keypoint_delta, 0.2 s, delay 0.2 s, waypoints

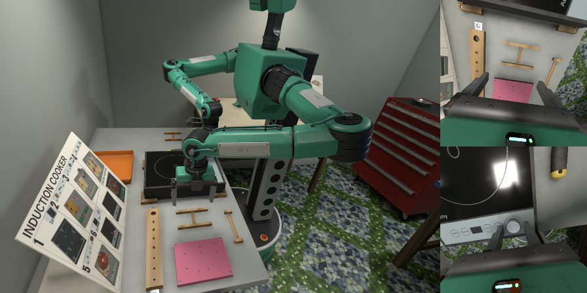R 9 568 913, 0 100 0, -25 0 97, 44. L -22 529 551, 0 100 0, 97 0 24, 108. Base. Camera 661, 6 50 86, 99 -12 0

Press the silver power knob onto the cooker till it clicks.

R498458504503500497499499505 L500500500499500501500500499 B500499500
